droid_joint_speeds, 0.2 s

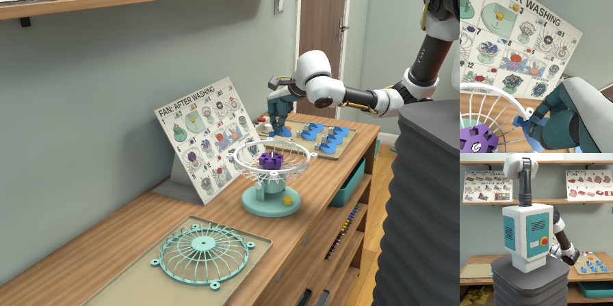R joints -14 30 128 -13 -102 76, 312 -425 208, 3 -9 -100, 36 -93 9, 0, tips 15 41 124, 16 54 125, 6 45 62, -10 43 56, -22 42 51. Torso joints 455. Base. Camera 602 651 627, -13 -90 -41, -99 15 -2

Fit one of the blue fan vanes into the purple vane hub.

[-0.10, -0.45, 0.16, -0.35, 0.25, -0.56, 1.00, 0.000, 0.000, 0.000, 0.000, 0.000, 0.000, 0.000, 0.000, 0.000, 0.000, 0.000, 0.000, 0.000, 0.000, 0.000, 0.000, 0.000, 0.000, 0.00]
